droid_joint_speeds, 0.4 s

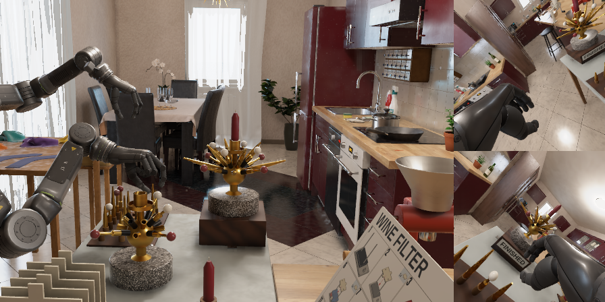R joints 37 2 -46 105 -30 -95 44, 533 -50 1042, 44 -23 -87, 86 -15 48, 27, tips 15 26 125, 24 68 126, 6 67 126, -10 40 66, -21 39 60. L joints 76 68 -50 107 74 -79 26, 490 334 1183, 9 -2 -100, -98 18 -9, 26, tips 15 -26 125, 21 -67 125, 4 -67 125, -12 -67 122, -28 -70 109. Torso joints 371. Base. Camera 397 -1275 1391, 26 94 -20, 96 -26 2

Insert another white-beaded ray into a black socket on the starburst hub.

[0.42, -0.19, -0.06, -0.52, 0.54, -0.48, -0.12, 0.72, 0.000, 0.000, 0.000, 0.000, 0.000, 0.000, 0.000, 0.000, 0.000, 0.000, 0.000, 0.000, 0.000, 0.000, 0.000, 0.00, 0.00, 0.00, 0.00, 0.00, 0.00, 0.00, 0.73, 0.000, 0.000, 0.000, 0.000, 0.000, 0.000, 0.000, 0.000, 0.000, 0.000, 0.000, 0.000, 0.000, 0.000, 0.000, -0.001, 0.000, 0.000, 0.000]
